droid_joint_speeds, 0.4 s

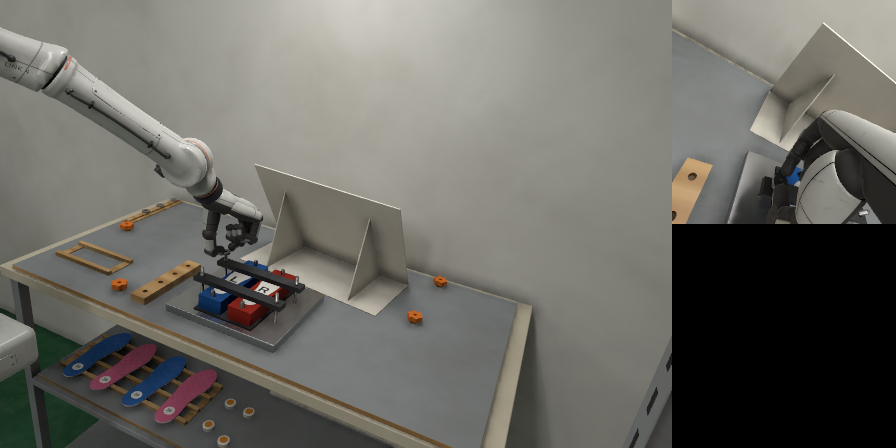R joints 33 11 116 29 24 -55, 579 -256 102, 0 1 -100, 97 -24 0, 5, tips 25 46 155, 25 83 157, 9 62 95, -14 59 85, -31 57 77. Torso joints 501. Base. Camera -339 -911 683, 85 36 -39, 43 -90 11

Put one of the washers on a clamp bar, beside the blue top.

[0.00, 0.03, 0.02, 0.10, -0.05, -0.08, 1.00, 0.000, 0.000, 0.000, 0.000, 0.000, 0.000, 0.000, 0.000, 0.000, 0.000, 0.000, 0.000, 0.000, 0.000, 0.000, 0.000, 0.000, 0.000, 0.000]
